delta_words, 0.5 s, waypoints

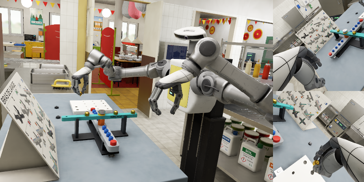R -302 322 1247, 0 100 1, -74 1 -68, 11, tips 16 36 134, 26 63 135, 7 62 135, -12 47 60. L 116 220 709, 0 100 0, 99 0 12, 36, tips 14 -24 134, 25 -77 135, 7 -77 135, -11 -77 131. Base. Camera 440, 2 23 97, 100 -9 0

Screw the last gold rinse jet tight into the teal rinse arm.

R right 12 up 25 near 124 ccw 5 close 11t501517494i498492497m499492497r500499500 L near 1 tipaway 0 open 1t500500500i500500500m500500500r500500500 B500500500
